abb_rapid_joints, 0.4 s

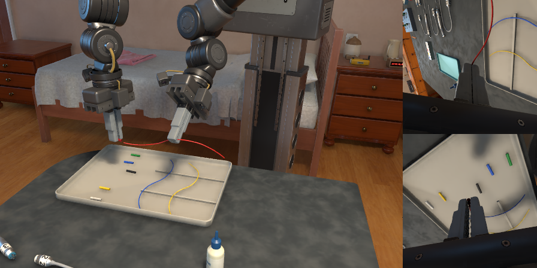R joints 95 15 -120 77 -58 13 -112, 598 -154 107, 0 9 -100, -100 6 0, 5. L joints 98 -13 -129 94 -70 -41 105, 600 11 146, 76 7 -65, -65 16 -74, 0. Torso joints 747. Base. Camera 1160 374 464, -80 -43 -42, -48 88 2
T_ROB_R: MoveAbsJ [94.9,15.1,-120.0,76.9,-58.1,12.9,-112.3], vmax, fine, tool0;
T_ROB_R: g_MoveTo 4.9;
T_ROB_L: MoveAbsJ [97.5,-12.7,-128.6,93.8,-70.4,-40.9,105.4], vmax, fine, tool0;
T_ROB_L: g_MoveTo 0.0;
Set_torso [746.7];
Set_base [0.0,0.0,0.0];

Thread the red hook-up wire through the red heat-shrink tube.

T_ROB_R: MoveAbsJ [94.9,15.2,-120.0,77.0,-58.1,12.9,-112.3], vmax, fine, tool0;
T_ROB_R: g_MoveTo 7.3;
T_ROB_L: MoveAbsJ [96.0,-11.2,-126.9,93.5,-69.7,-46.9,86.7], vmax, fine, tool0;
Set_base [0.1,0.0,0.0];
